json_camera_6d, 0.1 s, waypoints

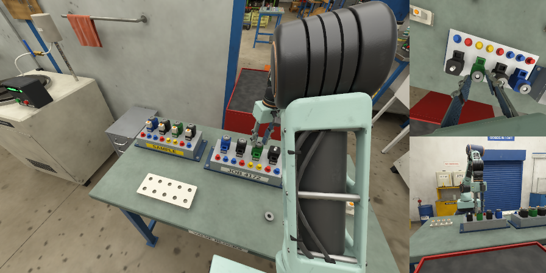R 230 18 691, 0 72 69, -97 17 -18, 41. Base. Head 17 44. Camera 639, 0 -72 -69
{"arm": {"position": [0.230, 0.018, 0.691], "rotation": [0.246, 0.671, -0.699, -0.969, 0.172, -0.176], "gripper": 0.041}, "base": [0.000, 0.000, 0.000], "head": [0.292, 0.763]}

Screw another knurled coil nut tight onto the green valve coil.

{"arm": {"position": [0.229, 0.019, 0.691], "rotation": [0.682, 0.504, -0.531, -0.732, 0.472, -0.492], "gripper": 0.041}, "base": [0.000, 0.000, 0.000], "head": [0.297, 0.759]}
